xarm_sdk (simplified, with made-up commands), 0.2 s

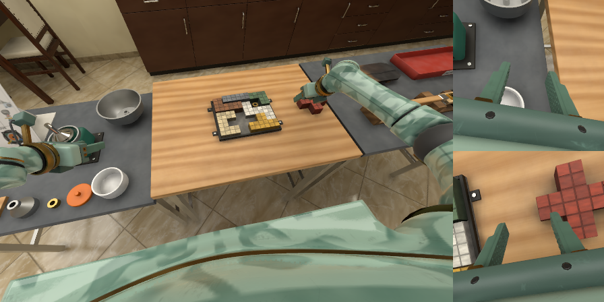R 595 -448 78, 52 0 -86, -2 -100 -1, 59. L 465 327 156, 68 -17 -71, -25 -97 -1, 50. Base. Camera 120 -14 575, 50 -10 -86, -20 -98 0
right.set_servo_cartesian([595.5, -447.9, 78.4, -179.5, -31.1, -1.4])
right.set_gripper_position(454)
left.set_servo_cartesian([464.6, 326.9, 155.9, -179.6, -44.4, -14.9])
left.set_gripper_position(387)
base.move(0.0, 0.0, 0.0)

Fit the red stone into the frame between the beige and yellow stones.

right.set_servo_cartesian([595.8, -458.0, 78.9, -179.8, -31.1, -1.2])
left.set_servo_cartesian([464.7, 327.2, 155.8, -179.6, -44.4, -14.9])
base.move(-0.1, 0.0, 0.0)
